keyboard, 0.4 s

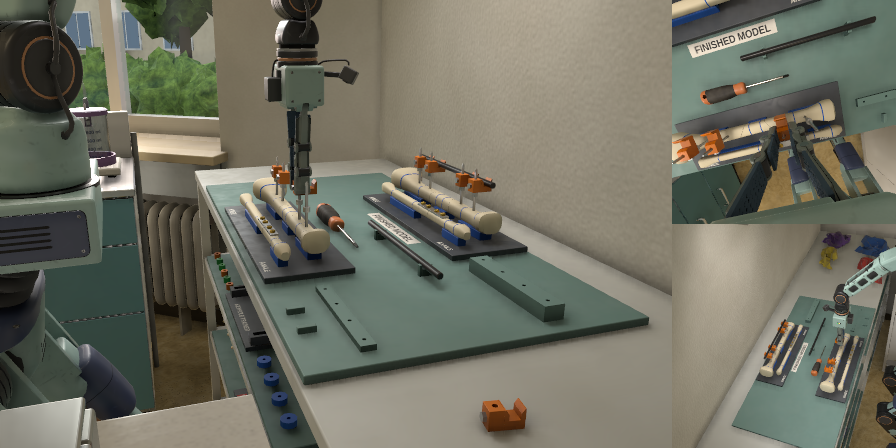R -60 223 977, 0 100 0, 31 0 -95, 17. Base. Camera 357, 0 29 96, 100 0 0

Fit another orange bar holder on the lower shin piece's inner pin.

> f6 x8
